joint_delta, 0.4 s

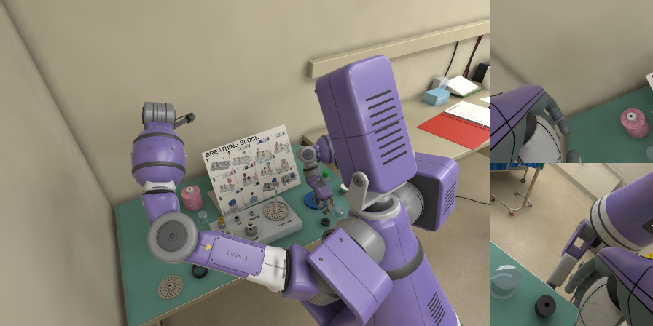R joints 96 56 -88 114 112 -96 -111, 319 -196 96, 2 2 -100, -98 20 -2, 46, tips 15 16 125, 24 78 125, 6 78 125, -10 41 66. L joints 131 45 -75 75 78 -89 29, 599 263 423, 0 0 -100, -100 0 0, 12, tips 17 -28 106, 17 -66 108, 6 -43 74, -10 -41 66. Torso joints 470. Base. Camera -94 483 910, 63 -48 -61, -65 -76 -7

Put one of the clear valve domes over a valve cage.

R493602469551435427324507t500495500i500505500m500505500r500500500 L499500499500500501500500t500501500i500501500m500500500r500500499
